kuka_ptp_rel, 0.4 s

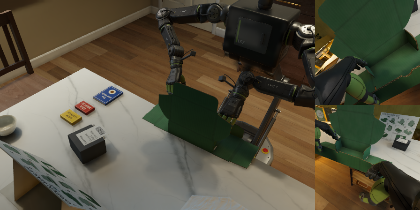R joints 14 74 -43 131 38 -32 67, 373 -181 796, 3 51 -86, 99 13 11, 47, tips 14 16 124, 21 78 125, 4 78 126, -12 79 122, -28 80 109. L joints 70 37 -92 122 19 -86 94, 473 89 816, 23 -2 -97, -97 -6 -23, 96, tips 15 8 124, 21 -104 125, 6 -105 125, -12 -104 122, -28 -102 103. Torso joints 340. Base. Camera 1386 457 1713, -61 -48 -64, -62 78 1

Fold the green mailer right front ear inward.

R: PTP_REL {A1 3.01, A2 -1.27, A3 -1.38, A4 -2.18, A5 3.68, A6 -0.06, A7 -3.97}
L: PTP_REL {A1 0.00, A2 0.03, A3 0.00, A4 -0.02, A5 0.01, A6 0.05, A7 -0.01}
L: GRIP(94.9)
L: SET_thumb({thumb_x -0.1, thumb_y -0.9, thumb_z -0.1})
L: SET_middle({middle_x -1.9, middle_y 0.9, middle_z -0.3})
